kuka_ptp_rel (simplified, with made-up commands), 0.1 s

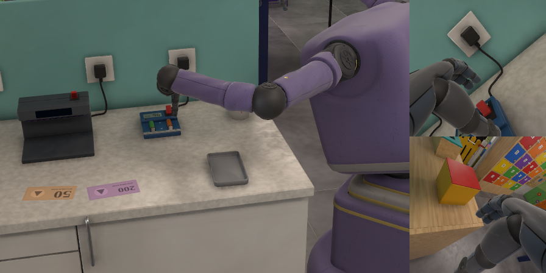R joints 141 7 -75 99 -92 105 -89, 479 31 263, 0 0 -100, 100 0 0, 83, tips 17 -11 104, 26 92 107, 7 92 107. L joints -14 91 36 88 135 -59 -59, 551 487 74, 20 -23 -95, -67 68 -31, 74, tips 17 4 106, 26 -85 107, 7 -85 107. Torso joints 125. Camera -618 1953 915, 52 -72 -46, -82 -57 -3

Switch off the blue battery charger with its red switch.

L: PTP_REL {A1 -0.18, A2 -0.01, A3 -0.17, A4 0.01, A5 0.15, A6 0.25, A7 -0.29}
L: GRIP(73.9)
